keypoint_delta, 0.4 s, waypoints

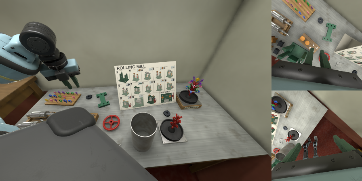R 462 138 113, 0 100 0, 81 0 -59, 110. L -295 264 340, -8 97 21, 90 -1 43, 21. Base. Head 36 41. Camera 523, 0 66 75, 100 0 0

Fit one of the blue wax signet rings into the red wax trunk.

R500500500 L374530565452495514474494486 B500500500
